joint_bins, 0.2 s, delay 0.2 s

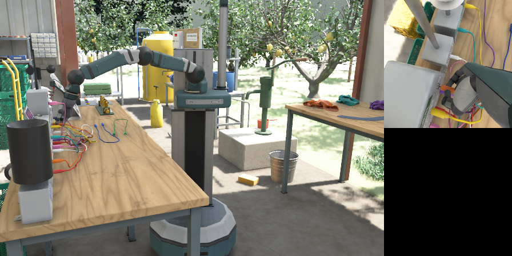R joints 59 66 45 50 129, 477 -658 97, 72 -29 -63, -67 -9 -74, 0, tips 15 37 107, 18 57 108, 7 45 62. Torso joints 657. Base. Camera 2001 -165 482, -96 8 -25, 8 100 1

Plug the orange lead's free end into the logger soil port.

128 133 119 132 128 0 128 128 128 128 128 128 128 128 128 128 128 128 128
